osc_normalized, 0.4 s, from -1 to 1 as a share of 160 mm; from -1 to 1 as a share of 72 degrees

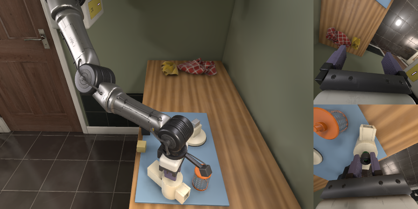R 457 -699 128, 0 0 -100, -44 -90 0, 25. L 495 2 560, -2 -15 -99, -96 -28 7, 94. Camera 412 -1063 679, -1 79 -61, 100 2 0

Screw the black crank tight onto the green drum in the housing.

[-0.001, 0.002, 0.002, 0.000, 0.000, 0.000, 0.15, 0.000, 0.000, 0.000, 0.000, 0.000, 0.000, -1.00]
